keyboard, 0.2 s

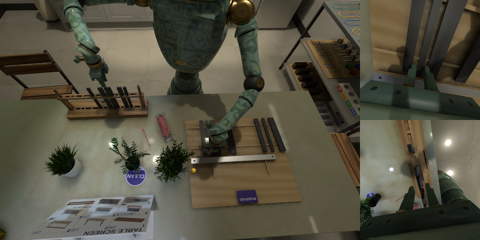R -378 742 623, -3 100 -1, -6 1 100, 28. L 197 966 345, 2 100 0, 100 -2 6, 19. Base. Camera 1013, 2 88 48, 100 -2 0

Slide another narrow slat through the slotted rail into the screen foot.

L> d1 f4
